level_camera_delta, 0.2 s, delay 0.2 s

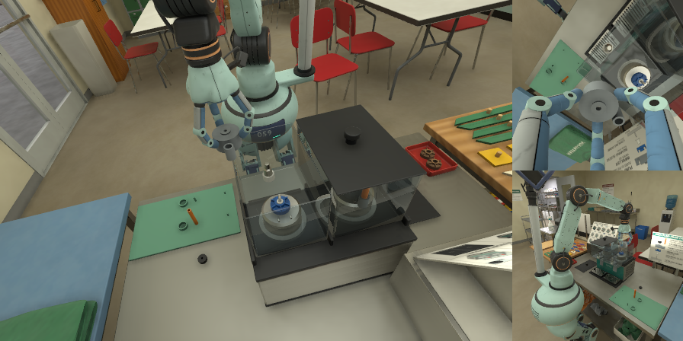R -109 300 420, -1 100 1, 41 1 -91, 51, tips 0 -33 146, 30 18 146, -29 16 146. Base. Camera 1418, -10 70 70, 99 15 0

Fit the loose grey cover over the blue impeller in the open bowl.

R582523429499500499485t500516495i480488492m520489492 B500500500
